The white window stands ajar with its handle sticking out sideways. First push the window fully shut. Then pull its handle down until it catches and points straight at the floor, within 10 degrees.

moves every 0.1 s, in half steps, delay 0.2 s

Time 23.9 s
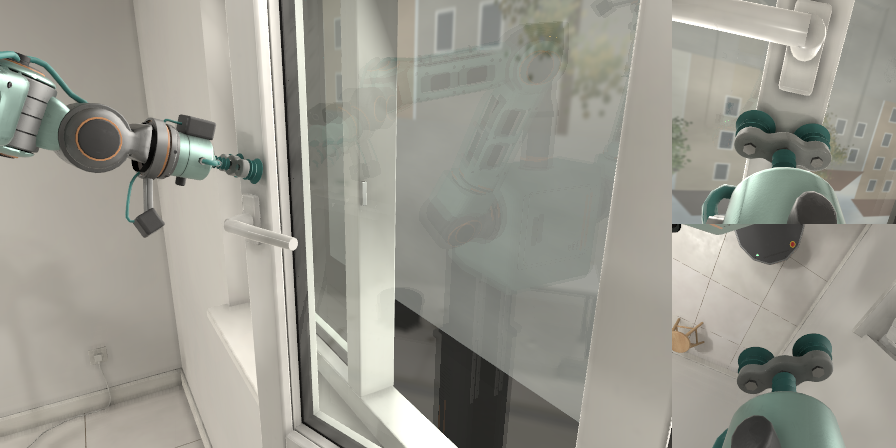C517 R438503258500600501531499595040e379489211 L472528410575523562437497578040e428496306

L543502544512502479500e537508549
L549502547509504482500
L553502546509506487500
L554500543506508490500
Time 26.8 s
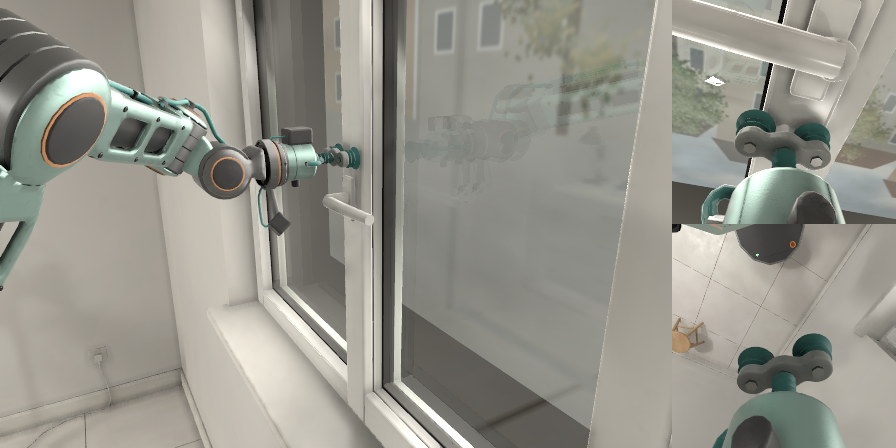C517 R438503259500600501531499595040e379489211 L502528428589500545455500589040e443501334

L538526413
L538536431
L527540454
L516540473
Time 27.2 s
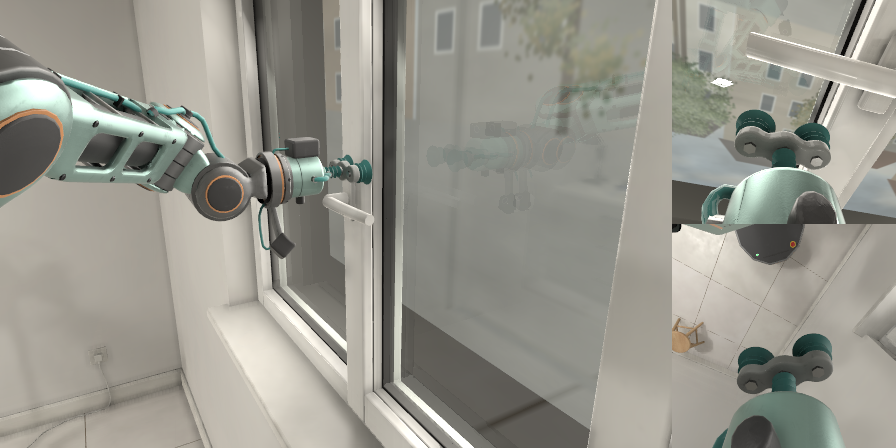C517 R438503258500600501531499595040e379489211 L508532409589500545455500589040e447505316

L507536488
L504532498
L508530503
L512532507
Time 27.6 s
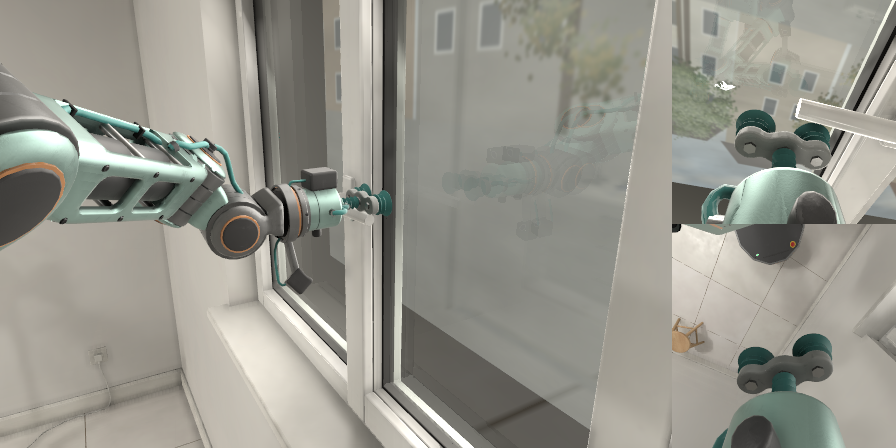C517 R438503258500600501531499595040e379489211 L511539404589500545455500589040e451508313

L516534510
L519544511
L518554514
L517558516e523520516
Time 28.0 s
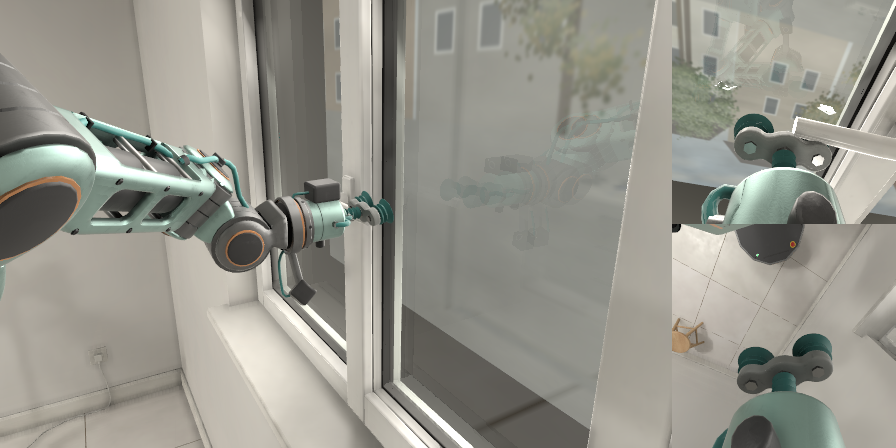C517 R436503257501600501531499595040e379489211 L512542404589499545455498589040e454510315

L513560518e523520520
L508560521e520518524
L502558523
R508500512 L500560529
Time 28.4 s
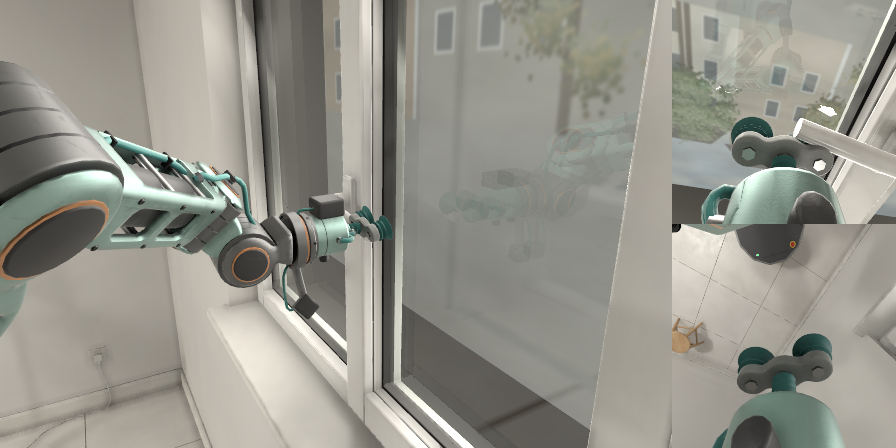C517 R436503257501600501531499595040e379489211 L513548405589500545455496589040e457513317

L496560533
L491562537
L487560542
L483558548492498497500
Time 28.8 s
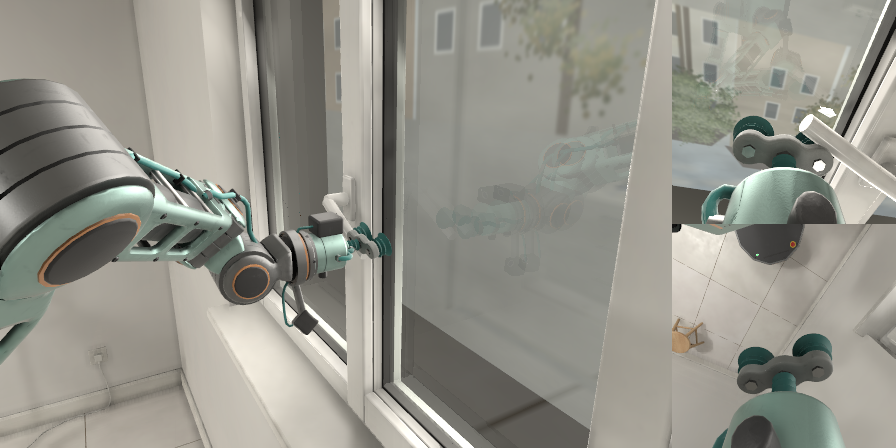C517 R436503256501600501531499595040e379490211 L512555407589500545455496589040e460515322

L480554552
L478550555492498497500
L477544558
L476540560
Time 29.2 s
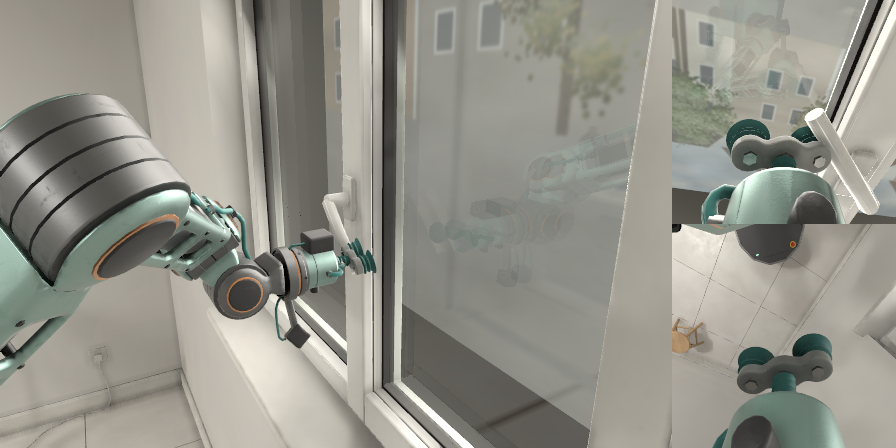C517 R437503255500600502531498595040e379490211 L508562412589500546454497589040e462517331

L473534564e491504582
L471530565e474490585
L473524564e468486577
L474520561494498496500e470488568
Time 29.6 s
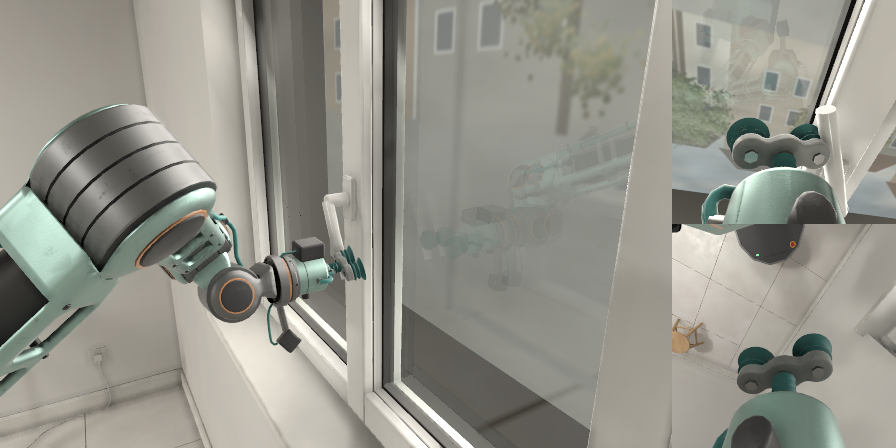C517 R438503255500600502531498595040e379490211 L505565417589500546454497589040e460517342

L476516556e472492558
L479512552e474492552
L478510551e474492548
L478510551e474492543
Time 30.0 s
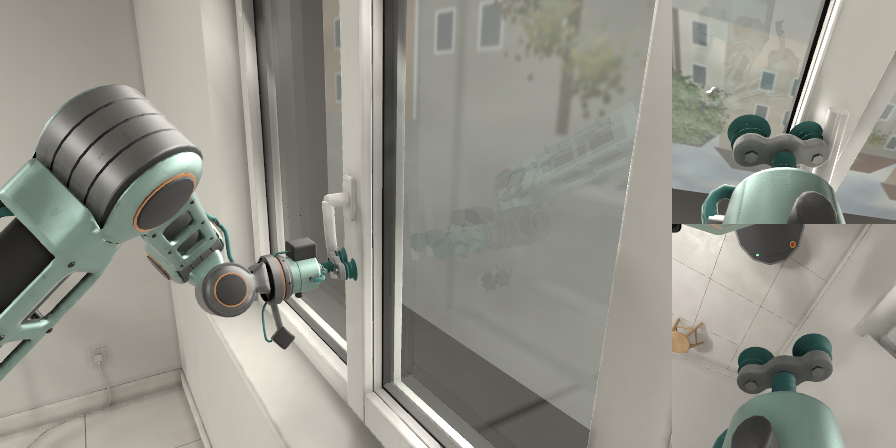C517 R438503256500600501531499595040e379490211 L503566422588500547453499588040e455515351

L479508548e480496536
hold
hold
hold
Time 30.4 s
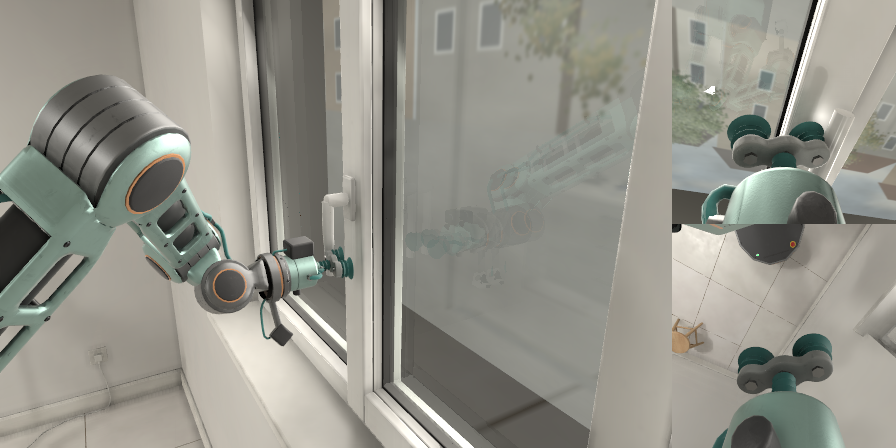C517 R439503255500600502531499595040e379490211 L502567423588500547453499588040e452513354

L490508525498500501500
L496508511
L504508494
L511508477
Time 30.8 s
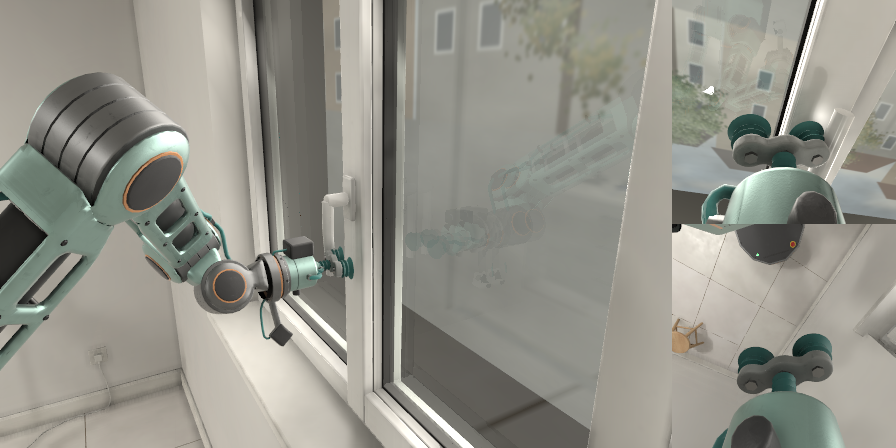C517 R438503257500600501531499595040e379490211 L502567423588501548452499588040e453513352

L507506463
L498500450
L476496445e463470507
L453496447e424454545
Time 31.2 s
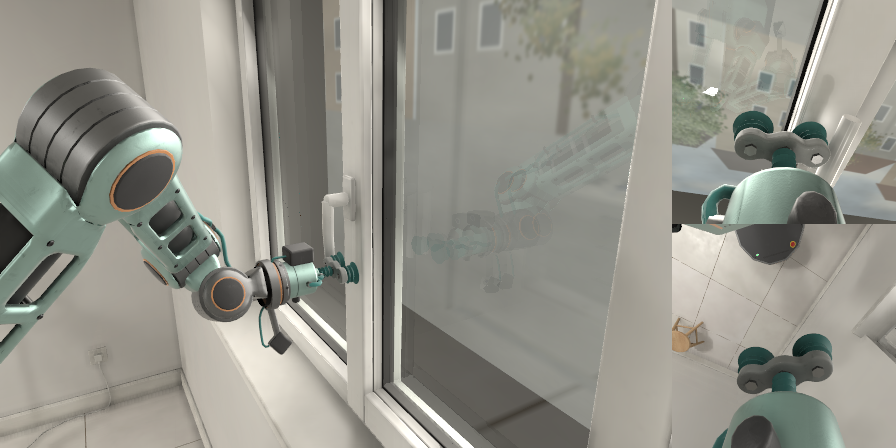C517 R438503259500600500531500595040e379490211 L502568417588501547453500588040e453511346

L434498459e394450580
L431500471e382462592
L444500480e404480577
L461502483e435494554
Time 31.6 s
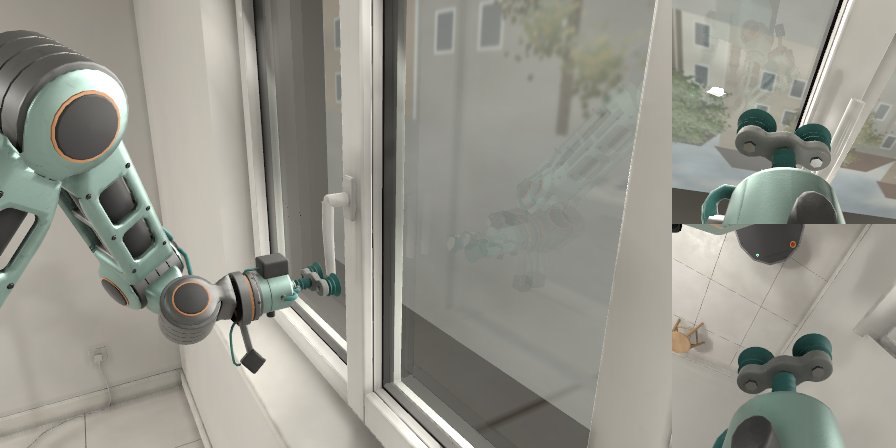C517 R437503258500600501531499595040e379489211 L491567407588501547453500588040e434502358

L483500488e467498529
L497500493
hold
hold
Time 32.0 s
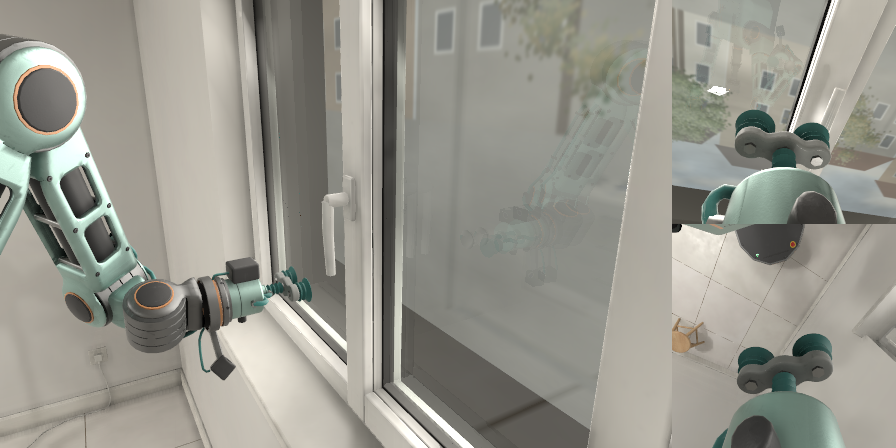C517 R438503258500600501531499595040e379489211 L486568405588501547453500588040e426501365

hold
hold
L498500501
L498500501
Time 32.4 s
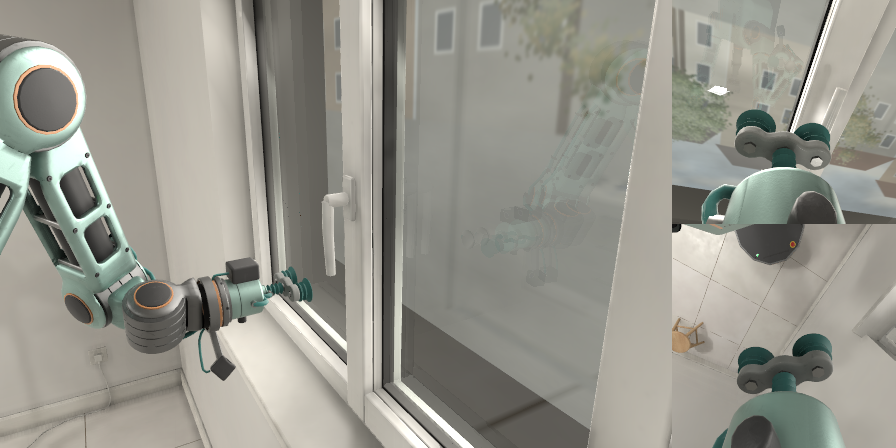C517 R437503259500600501531499595040e379489211 L485568405588501547453500588040e426501366

hold
hold
hold
hold
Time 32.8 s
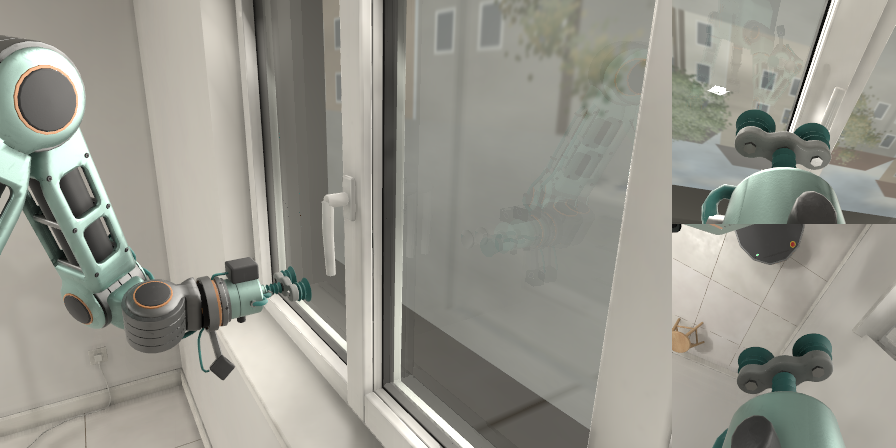C517 R438503258500600501531499595040e379489211 L485568405588501547453500588040e425502366

hold
hold
hold
hold
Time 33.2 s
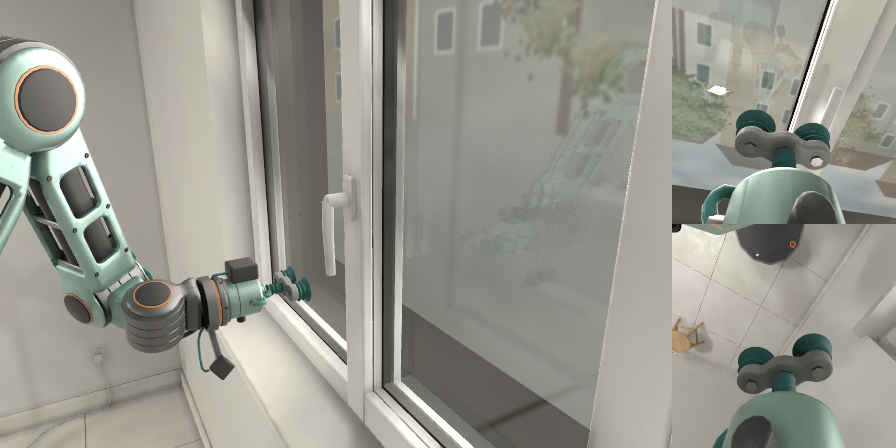C517 R438503258500600501531499595040e379489211 L485568406588501547453500588040e425502366

hold
hold
hold
hold
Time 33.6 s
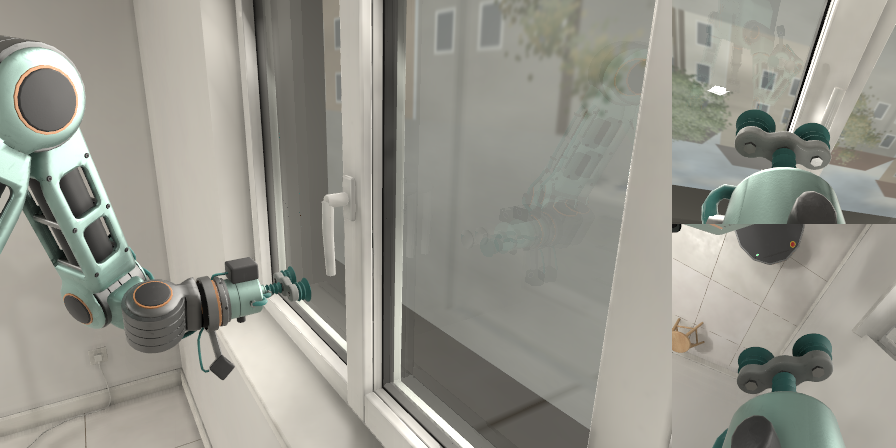C517 R438503258500600501531499595040e379489211 L485568406588501547453500588040e425502366

hold
hold
hold
hold
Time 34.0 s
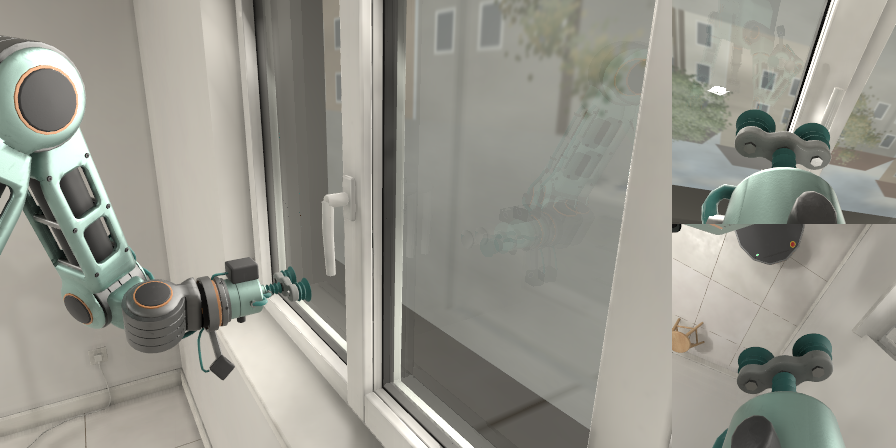C517 R438503258500600501531499595040e379489211 L485568406588501547453500588040e425502366

done
